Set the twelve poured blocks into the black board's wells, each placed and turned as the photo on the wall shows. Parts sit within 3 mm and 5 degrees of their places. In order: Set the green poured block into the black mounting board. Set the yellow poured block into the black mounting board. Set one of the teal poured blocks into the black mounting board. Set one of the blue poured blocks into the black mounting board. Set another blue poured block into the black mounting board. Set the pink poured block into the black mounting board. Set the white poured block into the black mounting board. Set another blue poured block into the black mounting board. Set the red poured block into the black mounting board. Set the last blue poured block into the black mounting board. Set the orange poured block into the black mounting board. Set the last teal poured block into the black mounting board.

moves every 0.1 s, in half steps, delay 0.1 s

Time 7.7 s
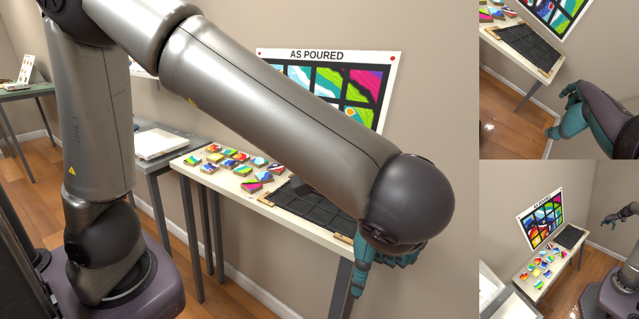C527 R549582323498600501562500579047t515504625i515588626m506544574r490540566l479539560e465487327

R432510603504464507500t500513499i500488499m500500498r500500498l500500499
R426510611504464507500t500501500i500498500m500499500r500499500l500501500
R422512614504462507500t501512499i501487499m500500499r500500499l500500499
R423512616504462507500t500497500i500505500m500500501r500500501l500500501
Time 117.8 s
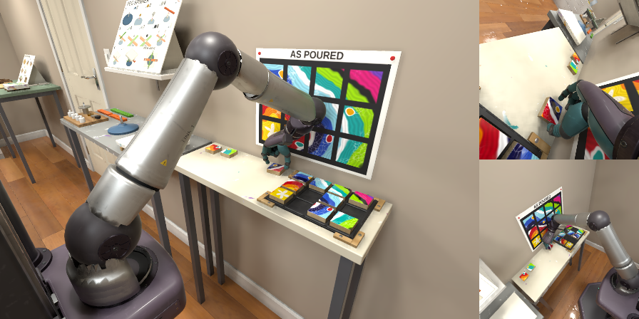C527 R531599445512598517417500556037t515511624i515582625m507544574r491540566l479539560e489509374

R499514496
hold
hold
hold
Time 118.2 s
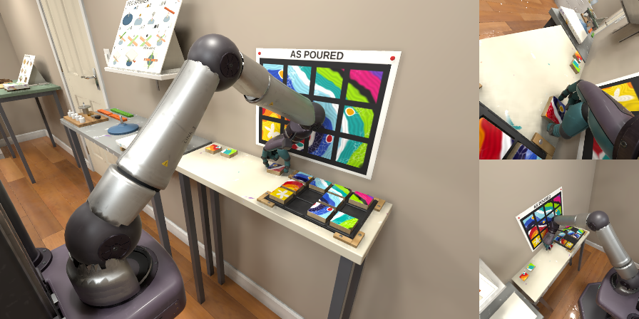C527 R531601445512598517417500556037t515511624i515582625m507544574r491540566l479539560e490509374

Rt500505500i501495500
hold
Rt500505500i500495500
Rt500504500i500495500
Rt500502500i500497500
Rt500507499i501492499m500500498r499500498l500500498
Rt500513498i501488498m500500497r499500497
Rm500500497r500500497l501500497
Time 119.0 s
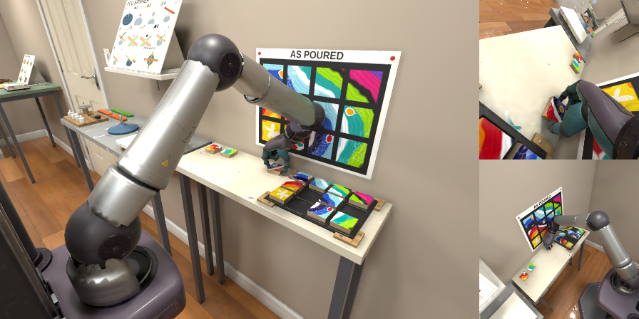C527 R531601445512598517417500556030t515515624i515577625m507544573r490540566l479539559e490509374

Rt501514498i501486498m500500497r500500497
R499492498m500500497r500500497l501501498
R499484498m500500497r500500497l500500498
R500474500m500500497r500500497l500500498
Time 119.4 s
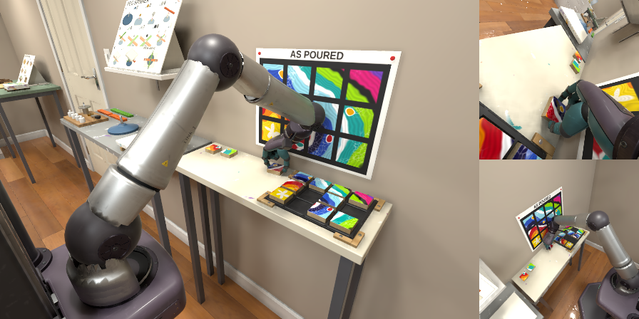C527 R531601445512598517417500556029t515516624i515576625m507544569r490540562l479540556e490509374

R499466498500502500500
R500462492500510500500m500500497r500501497l500501498
R501462481500522500500
R506464471500536500500
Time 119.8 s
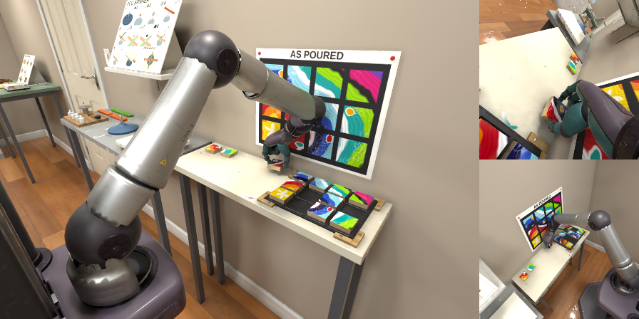C527 R531596445513598517418501557029t515516624i515576625m507544566r490540559l479540553e488507373

R514468461500548500500m500501498r500501498l500501498
R520474453500560500500
R524482445500566500500
R525490441501570502500r499502499e449462467
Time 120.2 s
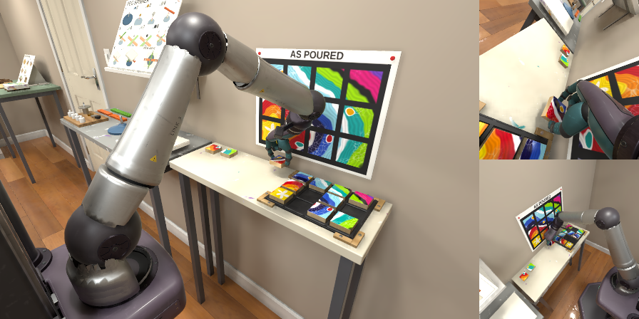C527 R533591439517598513435501576029t515516624i515576625m507545563r490542556l478541551e482500367

R526494437500570500500
R525498435500570500500
R525498435500570500500
R525498435500572500500
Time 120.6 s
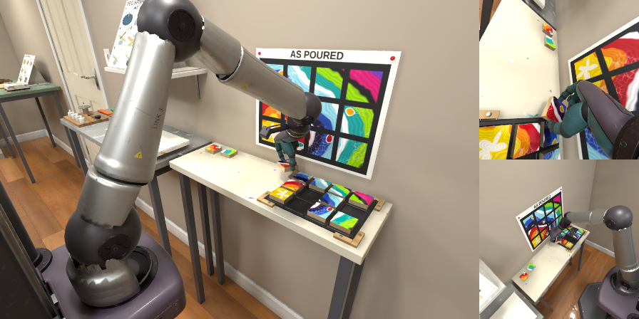C527 R538590429520598505472500596029t515516624i515576625m507545563r490543555l478542551e474494361

R526498437500572500500
R526500437499570498500
R527504436499570498500
R526508437499568498500
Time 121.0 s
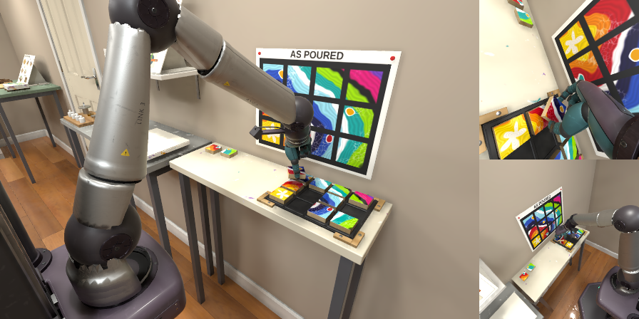C527 R543590418520598497514500599029t515516624i515576625m507545563r490543555l478542551e467490357

R525510441499566498500
R521514448500558500500
R517516458502550499500
R514514469499538498500
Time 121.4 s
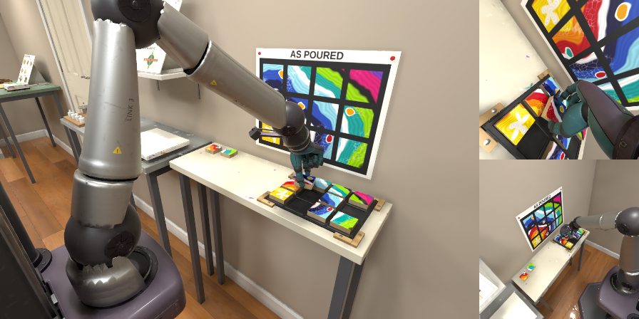C527 R547592407518598489551500586029t515516624i515576625m507545563r490543555l478542551e461489358

R510512476499526498500
R504508486499516498500
R502506491500508500500
R501504496
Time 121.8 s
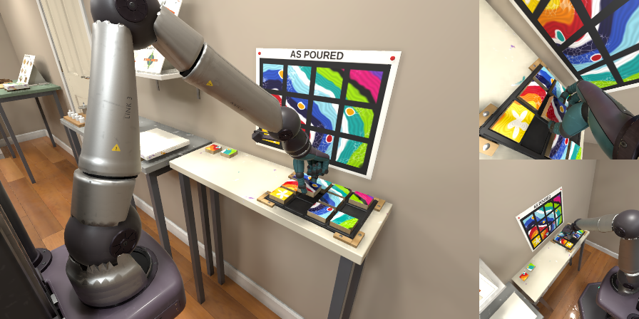C527 R549594403516598487566500575029t515516624i515576625m507545563r490543555l478542551e460490361

hold
R499502498
hold
hold
hold
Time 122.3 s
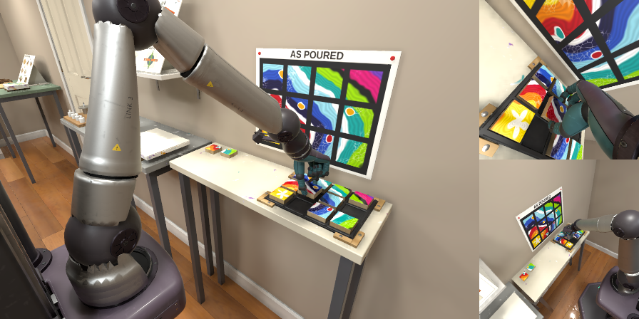C527 R549595402516598486567500574029t515516624i515576625m507545563r490543555l478542551e460490361

R499510498
R499520498500502500500
R499522498
R499518498
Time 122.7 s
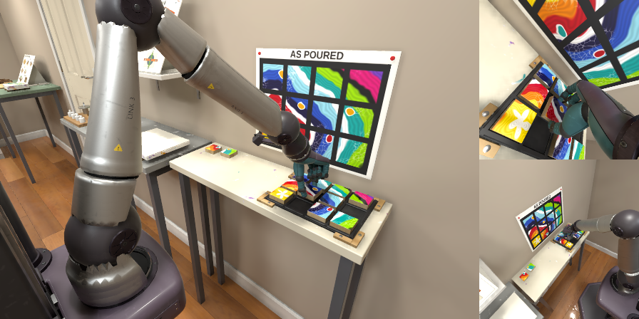C527 R549597402515598486567500574029t515516624i515576625m507545563r490543555l478542551e461490362

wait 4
Rt500507499i501493499
Rt501500500i500499500
Rt500498500i500502500
Rt500496500i500504500
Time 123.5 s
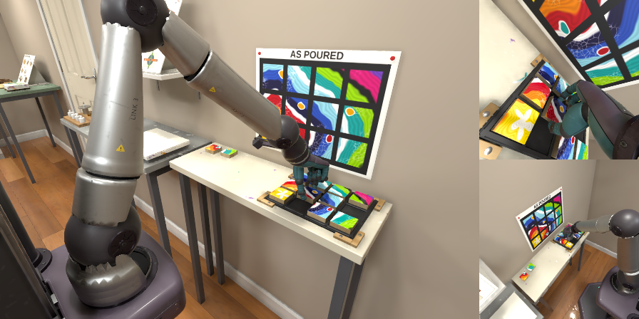C527 R549599402515598486567500574030t515515624i515577625m507545563r490543555l478542551e462491362

Rt500495500i500506500m500499503r500499502l500499501
Rt500497500i500504500m500499507r501496504l501497503
Rm500498507r500499505l501498505
Rm500500506r500499503
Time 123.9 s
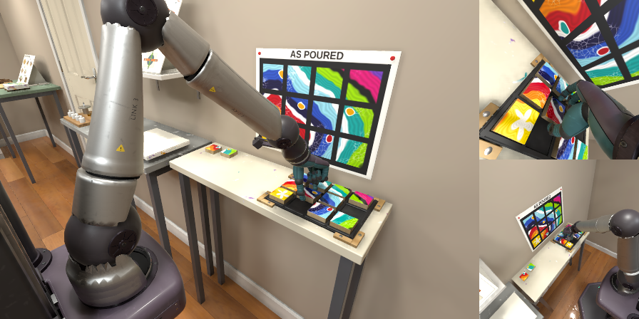C527 R549599402515598486567500574037t515511624i515582625m507544568r490541559l478539553e462491362

R499500498502500499500m500500505r500501504l500500502
R498498499505500496500r500500504l500500502e505496488
R498496499507500494500e507494479
R497496497509500493500r500500502l501500502
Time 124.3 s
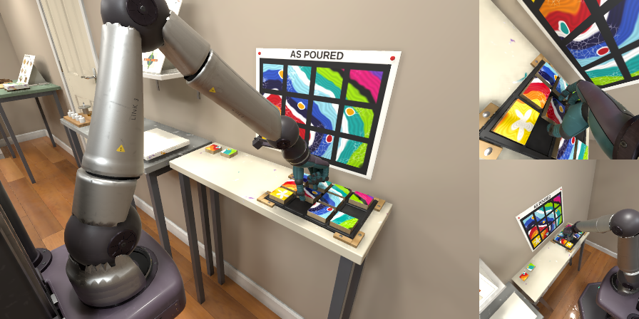C527 R549599403516598487567499574037t515510624i515583625m507543573r490541563l478539556e463490361

R499498496509500493500r500500502e515494465
R499496496509500493500r500499501l500500502
R499496496507500494500r500499501
R496504493505500495500l500500501
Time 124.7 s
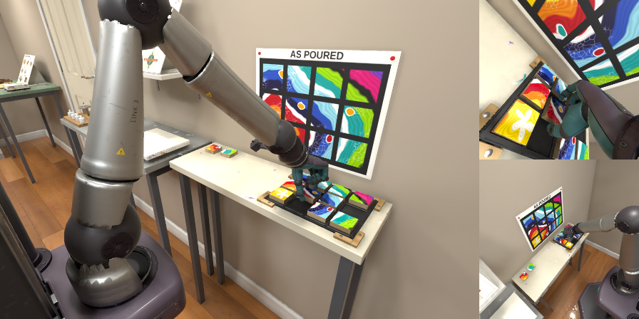C527 R549599403520598492567493574037t515510624i515583625m507543574r490541566l479539559e465489356

R496508493505500496500
R496496495507500494500
R503486503509500493500
R509484510
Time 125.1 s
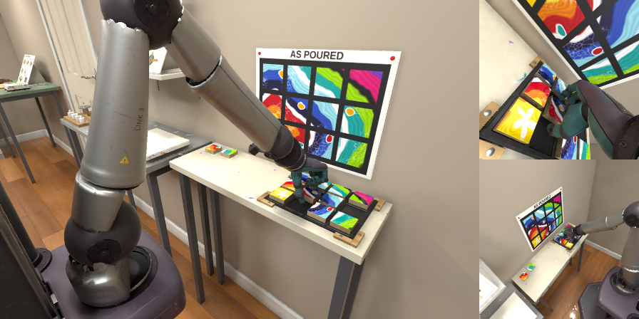C527 R549599402523597495567488573037t515510624i515583625m507543574r490540566l478539559e472489342

R513490515
R513496515
R507498510
R505498505
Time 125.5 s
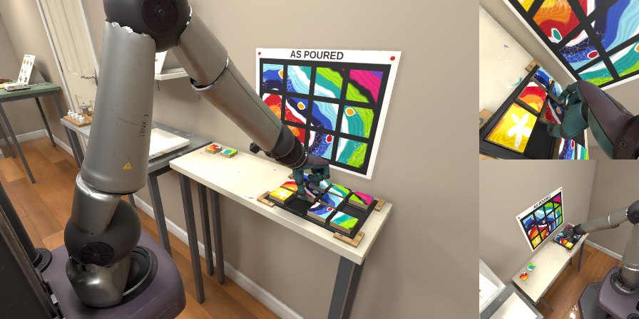C527 R550598404525597497567485573037t515510624i515583625m507543574r490540566l478539559e474490342

hold
hold
hold
R498494499t500501500
